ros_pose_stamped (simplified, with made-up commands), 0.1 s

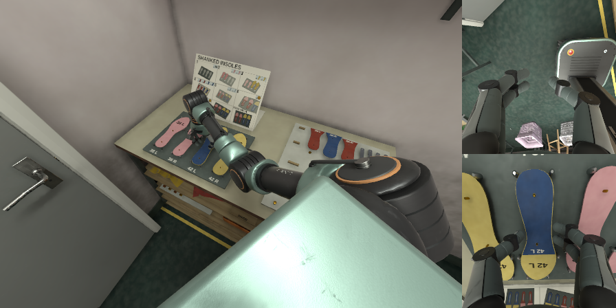R 616 -256 901, 1 -1 -100, 89 46 0, 44, tips 0 -31 145, 12 30 147, -12 30 147. L 207 290 774, -3 13 -99, -11 -99 -12, 30, tips 0 24 145, 12 -23 147, -12 -23 147. Base. Head -36 52. Camera 113 -44 1512, 50 -36 -79, -59 -81 0
right_pose: {position: {x: 0.6156, y: -0.2564, z: 0.9013}, orientation: {x: 0.518, y: 0.855, z: -0.004, w: 0.007}}
right_gripper: {position: 0.0442}
right_thumb: {thumb_x: 0.0000, thumb_y: -0.0314, thumb_z: 0.1453}
right_index: {index_x: 0.0115, index_y: 0.0300, index_z: 0.1465}
right_middle: {middle_x: -0.0115, middle_y: 0.0300, middle_z: 0.1468}
left_pose: {position: {x: 0.2072, y: 0.2905, z: 0.7738}, orientation: {x: -0.997, y: 0.053, z: 0.017, w: 0.062}}
left_gripper: {position: 0.0299}
left_thumb: {thumb_x: 0.0000, thumb_y: 0.0242, thumb_z: 0.1454}
left_index: {index_x: 0.0115, index_y: -0.0229, index_z: 0.1467}
left_middle: {middle_x: -0.0115, middle_y: -0.0229, middle_z: 0.1467}
base: {forward: 0.0000, left: 0.0000, turn_left: 0.000}
head: {pan: -0.630, tilt: 0.908}

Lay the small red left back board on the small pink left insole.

right_pose: {position: {x: 0.6031, y: -0.2793, z: 0.9020}, orientation: {x: 0.519, y: 0.855, z: -0.004, w: 0.007}}
right_gripper: {position: 0.0388}
right_thumb: {thumb_x: 0.0000, thumb_y: -0.0294, thumb_z: 0.1448}
right_index: {index_x: 0.0115, index_y: 0.0284, index_z: 0.1460}
right_middle: {middle_x: -0.0115, middle_y: 0.0275, middle_z: 0.1463}
left_thumb: {thumb_x: 0.0000, thumb_y: 0.0237, thumb_z: 0.1449}
left_index: {index_x: 0.0115, index_y: -0.0233, index_z: 0.1462}
left_middle: {middle_x: -0.0115, middle_y: -0.0233, middle_z: 0.1462}
base: {forward: -0.0001, left: 0.0000, turn_left: 0.000}
